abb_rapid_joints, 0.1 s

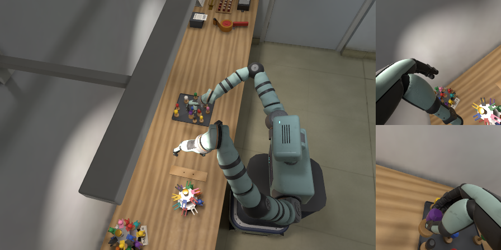R joints 101 92 -108 108 71 -42 106, 559 -373 162, 19 32 -93, 87 -49 1, 20, tips 13 23 104, 18 55 105, 3 56 105. L joints 150 46 -82 49 149 -130 85, 487 111 641, 0 0 -100, -100 0 0, 81, tips 13 10 103, 18 -89 104, 3 -90 105. Torso joints 225. Base. Camera 405 470 1498, 11 -49 -87, -99 -11 -6
T_ROB_R: MoveAbsJ [101.1,92.1,-108.4,108.2,70.6,-42.0,106.4], vmax, fine, tool0;
T_ROB_R: g_MoveTo 20.2;
T_ROB_R: Set_thumb [12.5,22.7,104.1];
T_ROB_R: Set_index [17.5,54.7,105.4];
T_ROB_R: Set_middle [2.8,56.4,104.8];
T_ROB_L: MoveAbsJ [150.4,45.7,-82.5,49.5,148.7,-130.3,84.6], vmax, fine, tool0;
T_ROB_L: g_MoveTo 80.6;
T_ROB_L: Set_thumb [12.7,10.3,103.3];
T_ROB_L: Set_index [17.8,-89.0,104.3];
T_ROB_L: Set_middle [3.4,-89.5,105.2];
Set_torso [224.7];
Set_base [0.0,0.0,0.0];

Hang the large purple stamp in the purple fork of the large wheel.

T_ROB_R: MoveAbsJ [105.0,87.1,-110.9,108.7,71.1,-40.1,104.7], vmax, fine, tool0;
T_ROB_R: g_MoveTo 5.6;
T_ROB_R: Set_thumb [13.4,33.9,101.0];
T_ROB_R: Set_index [17.1,46.8,103.3];
T_ROB_R: Set_middle [3.1,52.4,103.4];
T_ROB_L: MoveAbsJ [150.7,45.5,-82.5,49.0,148.9,-130.7,84.6], vmax, fine, tool0;
Set_torso [223.2];
